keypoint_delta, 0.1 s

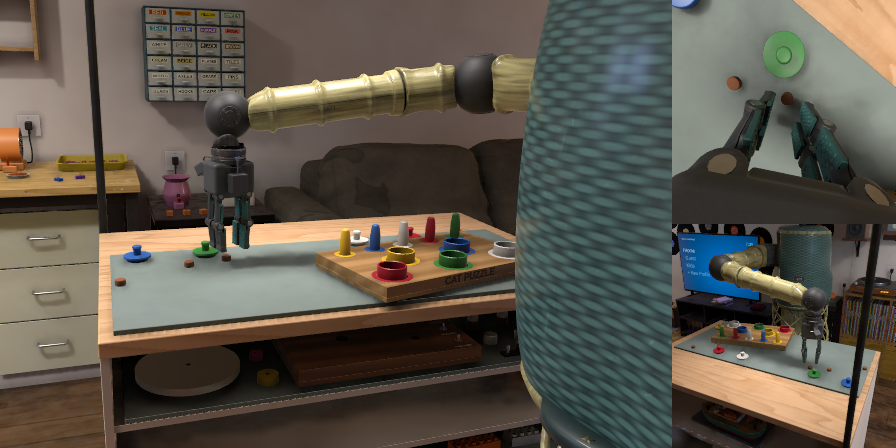R -194 323 1184, -1 100 0, 82 1 57, 34. Camera 380, 1 24 97, 100 -2 0

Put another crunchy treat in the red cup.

R500511501501501500501500500
